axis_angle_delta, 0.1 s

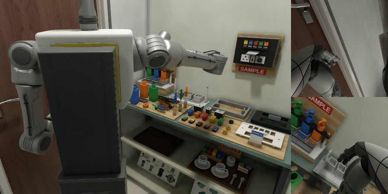R 592 -384 273, 4 3 -100, 76 -65 1, 82, tips 11 2 134, 25 99 137, 6 102 135, -10 43 72. L 204 318 441, -28 33 90, 0 -94 35, 104, tips 9 10 133, 25 -112 135, 6 -113 135, -11 -113 131. Base. Camera -701 -161 612, 92 -5 -39, -6 -100 0

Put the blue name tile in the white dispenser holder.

right position: -1.6 0.5 -1.1; rotation: -0.14 0.99 0.00 0.5; gripper: 7.0; thumb: 0.1 0.9 0.0; index: 0.0 -0.2 -0.2; middle: 0.0 -1.1 0.0; ring: 0.0 -0.1 0.1
left position: 0.0 0.0 0.0
base: 0.0 0.0 0.0
